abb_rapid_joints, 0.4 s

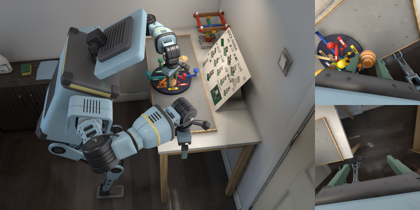R joints 12 124 32 102 123 -91 28, 445 -400 321, 0 0 -100, 0 -100 0, 110. L joints 121 29 -83 106 -88 96 32, 477 92 161, 1 -1 -100, -71 -71 0, 45. Torso joints 356. Base. Camera 309 -994 1299, 5 63 -77, 99 -11 -3
T_ROB_R: MoveAbsJ [11.8,123.5,31.7,102.5,122.8,-91.3,27.6], vmax, fine, tool0;
T_ROB_R: g_MoveTo 110.0;
T_ROB_L: MoveAbsJ [120.9,28.6,-83.1,106.0,-88.4,96.0,32.5], vmax, fine, tool0;
T_ROB_L: g_MoveTo 44.7;
Set_torso [356.1];
Set_base [0.0,0.0,0.0];

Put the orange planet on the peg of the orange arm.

T_ROB_R: MoveAbsJ [11.7,123.6,31.7,102.4,122.7,-91.3,27.6], vmax, fine, tool0;
T_ROB_L: MoveAbsJ [118.2,43.5,-82.4,122.8,-88.5,95.6,34.2], vmax, fine, tool0;
T_ROB_L: g_MoveTo 42.2;
Set_base [0.1,0.0,0.0];
